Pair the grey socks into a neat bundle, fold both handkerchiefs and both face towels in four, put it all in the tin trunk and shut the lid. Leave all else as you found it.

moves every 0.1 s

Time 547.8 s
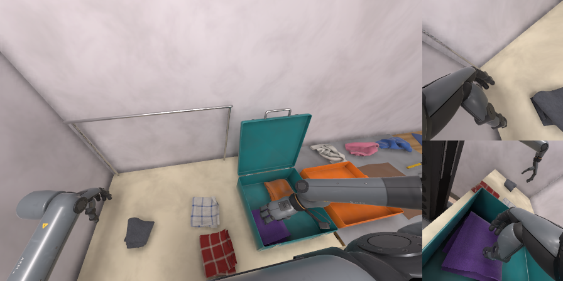C545 R569672299499600500400499491040t517519624i526575624m506575625r485576621e624550269 L389653304504598480518479404080t517502623i528406625m506405624r483406621e406612204 E490545

R496474512t500497500i500503500m500503499r500502500 L500500499
R496468514t500497500m500503500r500503500
R495469513t500497500i500502500m500502500
R495469514t500497500i500503500m500502500r500503500
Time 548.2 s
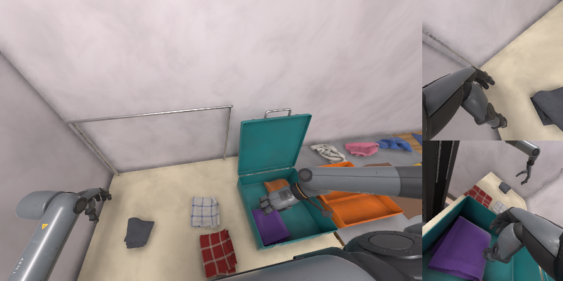C545 R568661305499600500400499491046t517516624i526578624m506578624r485578621e624542268 L389653304504598480518479404080t517502623i528406625m506405624r483406621e407612204 E490545

R494471514m500502500
R485481511t500497500i500503500m500503500r500502500
R476491508r500502500
R471496506t500498500i500502500m500503500r500502500
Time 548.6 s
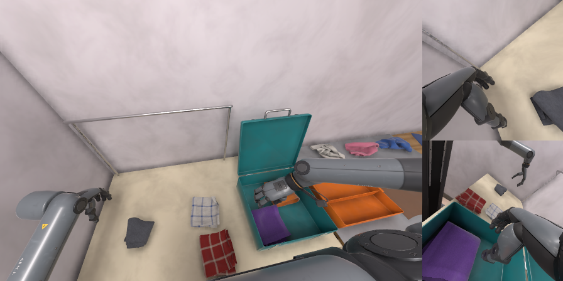C545 R560652310499600500400499491053t516512624i527581624m506581624r484581621e623540268 L389653304504598480518479404080t517502623i528406625m506405624r483406621e406612204 E490545

R470495507t500498500i500502500r500502500
R470495507t500498500i500502500m500502500r500502500
R471496506t500498500i500502500m500502500r500502500
R471496506t500498500i500502500m500502500r500502500e497511513
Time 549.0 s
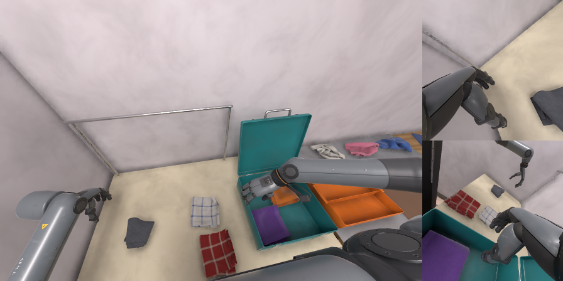C545 R547650313499600500400499491057t516510624i527584624m506584624r484584621e623545272 L389653304504598480518479404080t517502623i528406625m506405624r483406621e407612204 E490545

R471496506t500498500i500502500m500502500r500502500e495511516
R470500504t501497500i500503500m500502500r500503500e495514516
R470506501500501500500m500502500e495520515
R469509499500502500500t500497500i500503500m500503500r500503500
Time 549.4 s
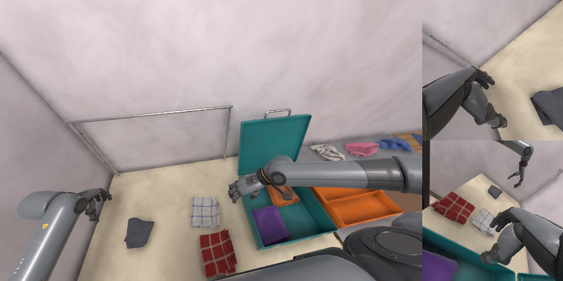C545 R534651314499600500400499491063t517507624i527586624m506586624r484587621e621552279 L389653304504598480518479404080t517502623i528406625m506405624r483406621e407612203 E490545

R470508500
R470508500501502501500t500497500i500502500m500503500r500503500
R470508500i500502500
R469508500500501500500t500497500i500503500m500503500r500503500
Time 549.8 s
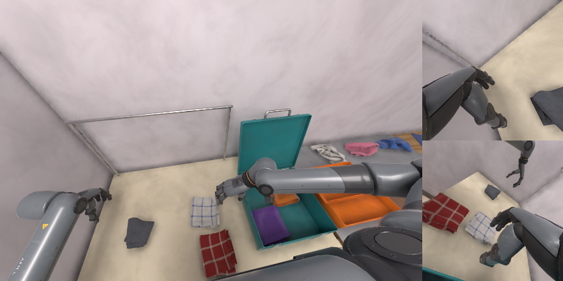C545 R521655314499600500400499494068t517505624i527589624m506589624r484590621e617563285 L389653304504598480518479404080t517502623i528406625m506405624r483406621e407612204 E490545

R470508500500501500500
R470508500500502500500t500497500i500503500m500503500r500503500
R471509500
R474514500501501501500
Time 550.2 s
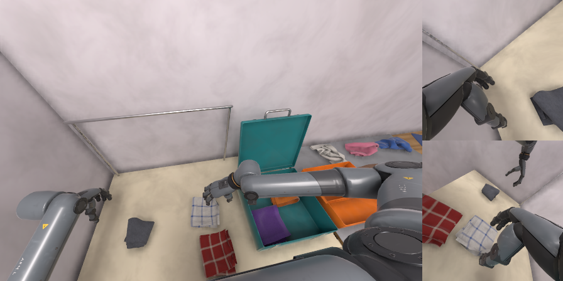C545 R509658314499600500400499495074t517502624i528592625m506592624r483592621e610574290 L389653304504598480518479404080t517502623i528406625m506405624r483406621e407612203 E490545

R480520499
R483523499
R483523499
R482524499
